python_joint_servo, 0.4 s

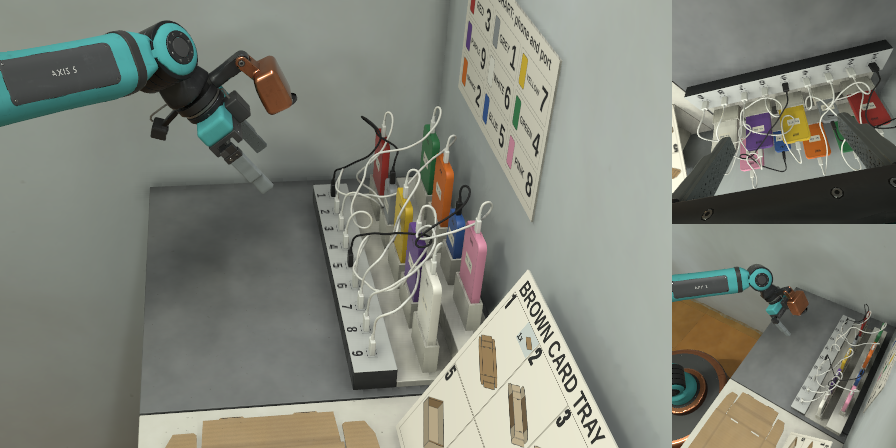R joints -13 -5 106 -33 56 61, 704 43 240, 51 -35 -79, 57 82 0, 110. Base. Camera -72 -940 976, 57 60 -56, 74 -67 3
arm.servo_j([-0.224, -0.085, 1.845, -0.580, 0.976, 1.057])
arm.gripper.move(0.110)
base.move(0.000, 0.000, 0.000)

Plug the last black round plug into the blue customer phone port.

arm.servo_j([-0.270, -0.106, 1.863, -0.557, 1.022, 1.078])
